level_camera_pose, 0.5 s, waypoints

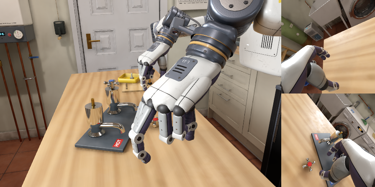R 32 225 677, 0 100 0, -86 0 -51, 30, tips 15 15 124, 15 78 125, 6 44 74, -10 40 66, -21 39 60. L 35 196 300, 0 100 0, 86 0 51, 77, tips 15 -1 125, 24 -93 126, 6 -93 125, -10 -41 66, -21 -39 60. Base. Camera 368, -1 35 94, 100 4 0
R508556419500600500414500449030t500500500i500500500m500500500r500500500l500500500 L509549325500600500586500551077t500500500i500500500m500500500r500500500l500500500 B500500500

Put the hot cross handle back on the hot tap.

R509579415i501500500l500500499 Li500499500m500499501
